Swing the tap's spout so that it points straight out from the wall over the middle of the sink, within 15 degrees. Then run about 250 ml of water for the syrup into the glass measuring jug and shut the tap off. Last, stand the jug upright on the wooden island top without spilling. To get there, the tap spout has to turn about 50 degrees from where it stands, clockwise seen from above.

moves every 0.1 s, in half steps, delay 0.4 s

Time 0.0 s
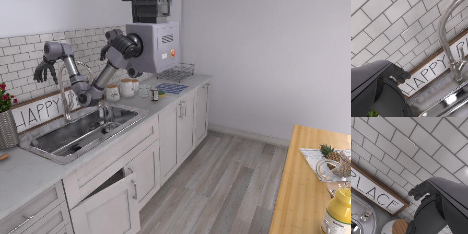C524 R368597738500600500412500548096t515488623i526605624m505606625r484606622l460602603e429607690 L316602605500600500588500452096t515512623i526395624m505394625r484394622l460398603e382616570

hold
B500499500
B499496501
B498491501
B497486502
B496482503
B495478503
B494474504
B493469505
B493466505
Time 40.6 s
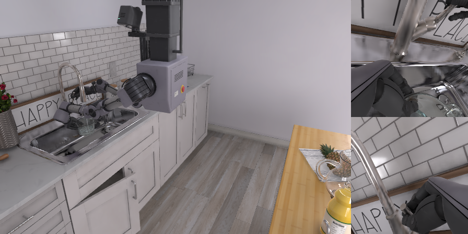C524 R316649674438542434422476558000t515539624i521550625m505556626r488560622l472549609e437650654 L333691647562558553577468445000t515467624i520454624m505451623r489451622l472452609e393634574

hold
hold
hold
hold
hold
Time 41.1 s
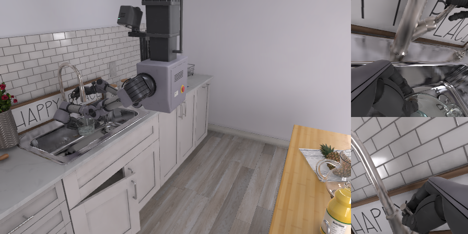C524 R316649674438542434422476558000t515539624i521550625m505556626r488560621l472549609e437650654 L333691647562558553577468445000t515467624i520454624m505451623r489451622l472452609e393634574

hold
hold
hold
R504502500498500496500
R495498506495500489500
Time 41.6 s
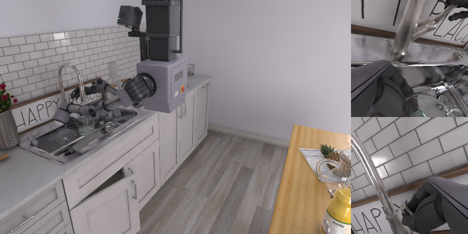C524 R316649674438542434422476558000t515539624i521550625m505556626r488560621l472549609e437650654 L333691647562558553577468445000t515467624i520454624m505451623r489451622l472452609e393634574

R487496511492500483500
R474494518488500477500i499490496m500487493r501492496
R468492521485500472500
R468496521487500473500
R472498519488500475500i499488494r500496498
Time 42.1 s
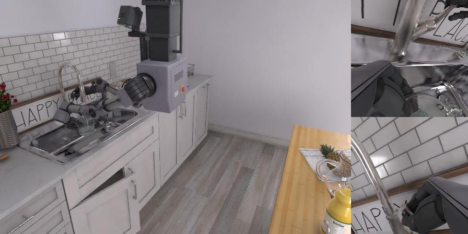C524 R316649674439543434422479558000t515539624i521549625m505556625r488560621l472549609e436648655 L333691646562558553577468445000t515467624i520454624m505451623r489451622l472452609e393634574

R481498514492502481500
R485496515497502490500t504530486i499492496m500493496r500499500
R487496513498502496500t502533484i499488494m500496498r500503502
hold
Rr500502501
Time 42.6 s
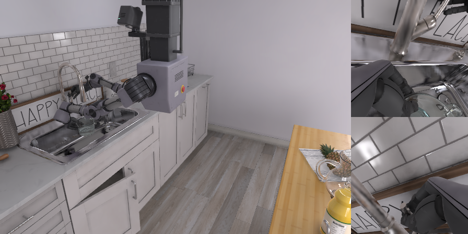C524 R309649677450547427419503559000t517537625i520548625m505552624r488555619l472549609e426632660 L334692646562558553577468445000t515467624i520454624m505451623r489450622l472452609e393634574

Rt504534485
Rt503526490i499493496m500498499
Rt501509498i500498499m500499500 L494488497
Rt500500499i500501500m500501500 L493484487498498498500
R497496512504500504500t500501499r500501500l500501500 L495478471
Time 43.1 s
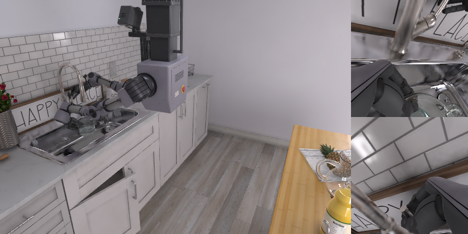C524 R308649677451547427420509559000t515535624i520544623m505550623r488558620l472549609e424629661 L334692646562558553577468445000t515467624i520454624m505451623r489450622l472452609e393634574

R504496504503498506500t500503499i500503501m500502500r500502500l500502500 L496472457496496496500
R508496501503498506500m500502500 L497466443497496494500
R510496503505500507500t500502499i500504500m500504500r500504500l499504500 L498462436497496494500i499510495
R511494507t500497499i501511501m500508501r499508501l499504500 L496460431494494495500
R514488517500500502500t500493499i502518501m500513501r499511501l497514501 L496460431494494495500
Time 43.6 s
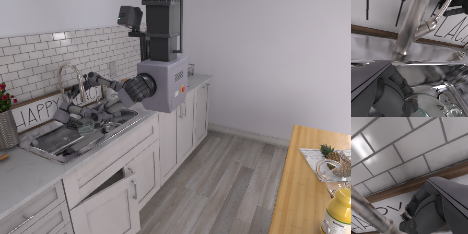C524 R308649678450548428420507560004t515528625i520544622m505550623r488557620l471549609e424629661 L333689643562558553577468446000t515467624i520454624m505451623r489450622l472452609e396640572

R524478538t500490500i502523502m500517502r499511501l496517501 L498460432496496496500
R537468552t500490500i502521501m500515502r499512501l497515501 L498462432496496496500
R553460551498496502500t500490500i501514501m500512501r499512501l497514500 L501464428497494494500
R567458538496492504500t500489500i501510500m500510500r499513500l498512500 L505466428497494494500
R577458511492486503500t500488500i501509500m500511500r499513500l498511500 L507468428498496496500
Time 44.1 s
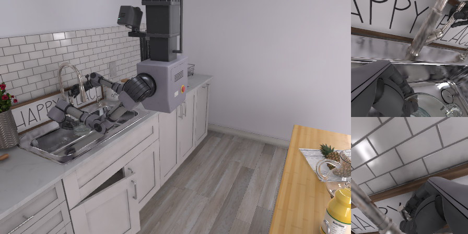C524 R311647680448547429420502560014t515528624i521556624m505559624r488566621l470556609e427634661 L333680625560558555580464451000t515467624i520454624m505451623r489450622l472452609e401651562

R584458484487482505500t500492500l498508500 L507470428498496496500
R584462462485478507500t500497500r500504500l499506499 L509472429498494496500
R589464454485476507500r500499500 L511470427498494496500
R587466452485476507500r500497500 L513474427498494496500
R585464452485476507500 L513474427498494496500i499509496r501510494
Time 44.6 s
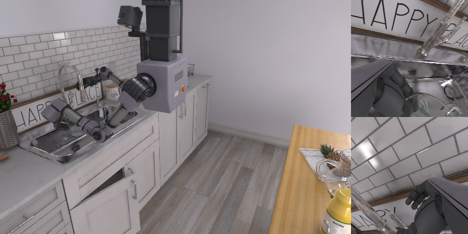C524 R327637690451544425417503555053t515512624i523580625m505580625r486585622l465579610e437642671 L334672606558559557582462456000t515467624i520454624m505451623r489450622l472452609e403658547

R587464450485476507500r500497500 L513476425498494498500
R587464450485476507500 L513476425498494498500
R585466452483476506500 L514478435500494496500
R583464454483476506500 L511480449500496496500
R574468457487480505500 L507486465
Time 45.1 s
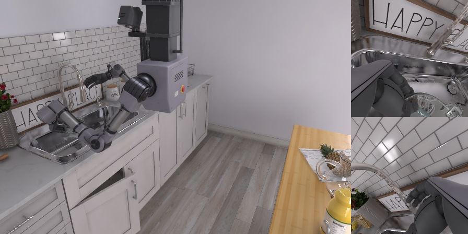C524 R351626678465532412407503538060t515509624i524584625m505584625r486587622l464585609e453653676 L338665586554559560584461462000t515467624i520454624m505451623r489450622l472452609e405660527

R564472464489482505500 L502490478498498496500
R545480474490486503500 L499494490
R525486486494492501500
R513492493496496502500
hold
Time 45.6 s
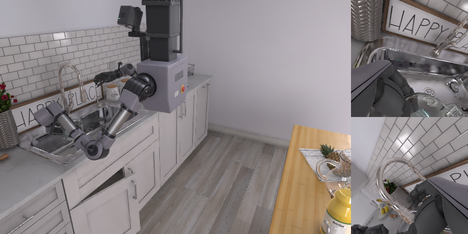C524 R375617664482519403402501518060t515509624i524584625m505584625r486585622l464585609e471657685 L341660571552559562586462465000t515467624i520454624m505451623r489450622l472452609e408657505

hold
hold
hold
hold
hold
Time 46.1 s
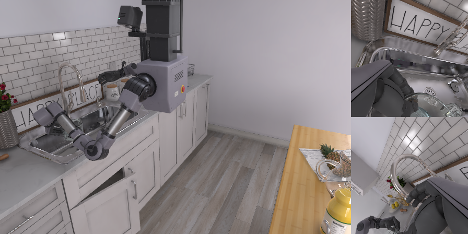C524 R382613660489514402401500511060t515509624i524584625m505584625r486585622l464585609e478657688 L341660570551559563586461466000t515467624i520454624m505451623r489450622l472452609e408657503

R498498502
hold
R498500500
hold
hold
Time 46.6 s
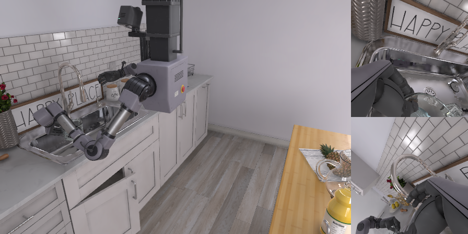C524 R382613660489514402401500511060t515509624i524584625m505584625r486585622l464585609e478657688 L341660570551559563586461466000t515467624i520454624m505451623r489450622l472452609e408657503

B498499503
Lr501509495 B494498508
B489497513
B484496519
B480494525
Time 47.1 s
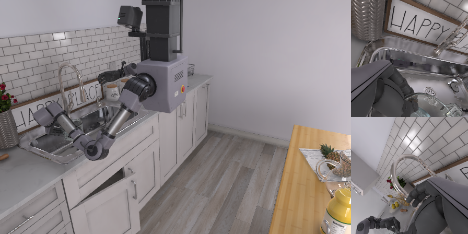C524 R382613660489514402401500511060t515509624i524584625m505584625r486585622l464585609e477656688 L341660570551559563586461466000t515467624i520454624m505451623r489450622l472452609e408657503

B476493530
B472492535
L500496498 B467490541
B464489545
B461488549
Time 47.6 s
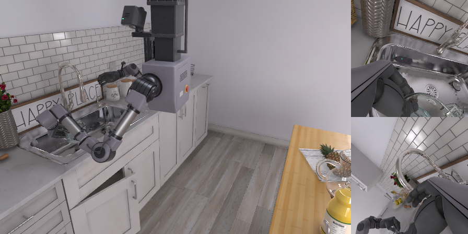C524 R384613653495513401400500505060t515509624i524584625m505584625r486585622l464585609e478656687 L349660560548559566588461471000t515467624i520454624m505451623r489450622l472452609e420657498

B457487554
B453485559
L502498498498500496500 B450484563
B448483565
B446482568
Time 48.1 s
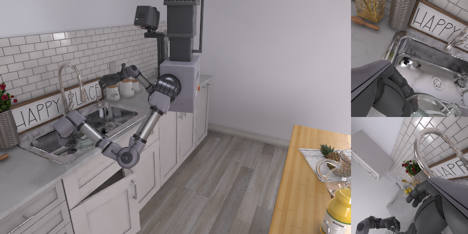C524 R393613635511514401401500489060t515509624i524584625m505584625r486585622l464585609e480656683 L373660538537559572591461485000t515467624i520454624m505451623r489450622l472452609e453657487

B442481573
B442481574
B439479578
B438479579
L498498502 B436478581
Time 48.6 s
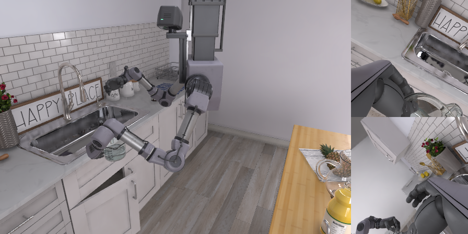C524 R412613610534513407406500465060t515509624i524584625m505584625r486585622l464585609e485656678 L416660511518559579592461508000t515466624i520454624m505451623r489450622l472452609e506657482

B435478582
L498496500498500498500 B434477584
B433477586
B432477586
B434477583
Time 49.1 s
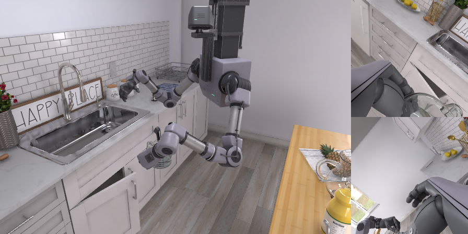C524 R443613587560513421421500439060t515509624i524584625m505584625r486585622l464585609e491656674 L476660494494559581585461535000t515467624i520454624m505451623r489450622l472452609e570657492

B434477584
B434477584
B435478583
B437479580
L496496498 B438479579
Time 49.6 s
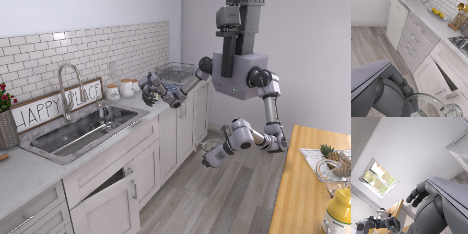C524 R482613574582513445444500417060t515509624i524584625m505584625r486585622l464585609e500656672 L543660496468560574569462561000t515467624i520454624m505451623r489450622l472452609e632657525

B440479576
B442480573
B444482571
B445483569
L502498500502502498500 B449484564
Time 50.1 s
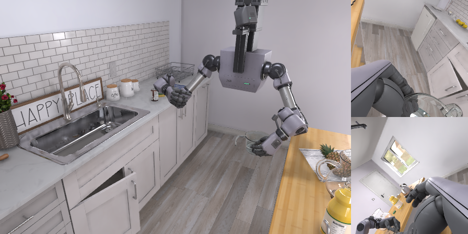C524 R521613574595513473473500404060t515509624i524584625m505584625r486585622l464585609e509656673 L604660519447560560547462580000t515467624i520454624m505451623r489450622l472452609e680657574

B452484561
L498496498502500498500 B455485558
B459487552
B461488548
B465490544
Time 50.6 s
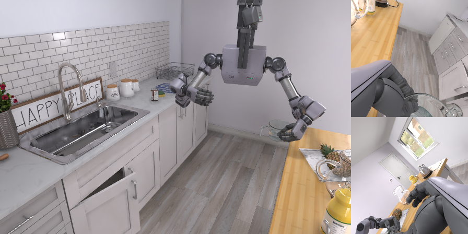C524 R554613584599513499499500400060t515509624i524584625m505584625r486585622l464585609e515656675 L648660553433560544525462589000t515467624i520454624m505451623r489450622l472452609e707657626

B470491538
L500496496502500500500 B474492533
L500496496 B478494528
B482495523
L502496498504500500500 B486496517
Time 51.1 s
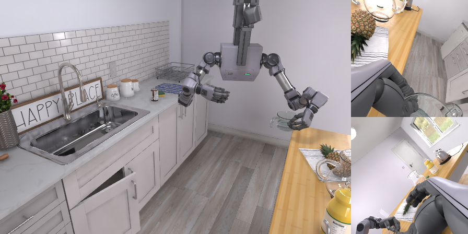C524 R575613596597513519519500402060t515509624i524584625m505584625r486585622l464585609e520656678 L674660584426560530506462592000t515467624i520454624m505451623r489450622l472452609e717657668

B491498511
L500496498506500503500 B495499506
hold
L502494496
hold
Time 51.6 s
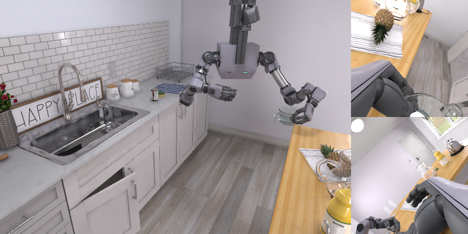C524 R585613604595513529529500404060t515509624i524584625m505584625r486585622l464585609e522656680 L684660602423560522497462593000t515467624i520454624m505451623r489450622l472452609e719657690

hold
hold
L509496491
L520496482
L535496469502500500500
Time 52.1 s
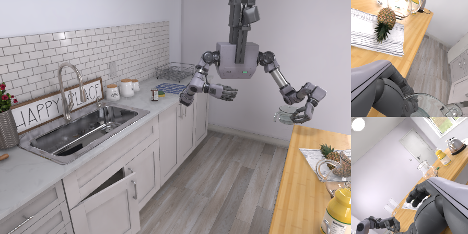C524 R586613605595514530530500405060t515509624i524584625m505584625r486585622l464585609e522656680 L685660604422559522496461592000t515467624i520454624m505451623r489450622l472452609e719657692

L548498456
L555498449500500500500
L557498445
L557498447
L559498445500500498500
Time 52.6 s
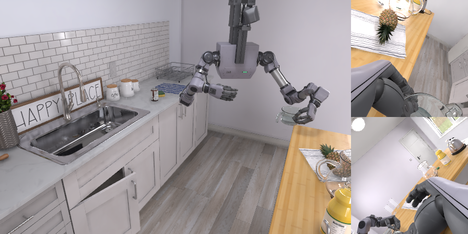C524 R586613605595514530530500405060t515509624i524584625m505584625r486585622l464585609e522656680 L689660600422559522497462592000t515466624i520454624m505451623r489450622l472452609e720655689

L559500445
L555502447t508476491r500508495
L544514456502498498500
L531528469500498498500
L517532486
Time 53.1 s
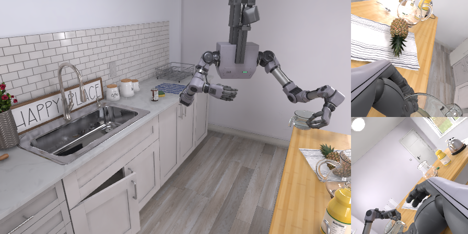C524 R586613605595513529530500405060t515509624i524584625m505584625r486585622l464585609e522656681 L704661586422559521497463593000t515466624i520454624m505451623r489450622l472452609e719646675

L506524497r500507496
L502512498
hold
hold
hold
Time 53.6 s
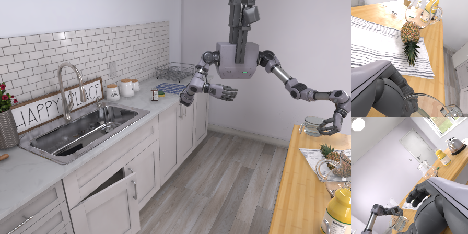C524 R586613605595513530530500405060t515509624i524584625m505584625r486585622l464585609e522656681 L715667576422560520497465593000t515467624i520454624m505451623r489449621l472452609e716635662

L502498500
L502502500
L502502498
L500502498
L500502498
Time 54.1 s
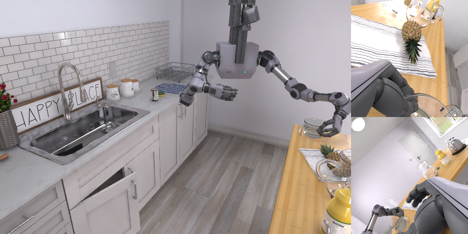C524 R586613605595514530530500405060t515509624i524584625m505584625r486585622l464585609e522656680 L715669576423560519496465594000t515467624i520454624m505451623r489449621l472452609e715635662

L502504500504500500500
L502502500r500506497
L502500498
L502500498
hold
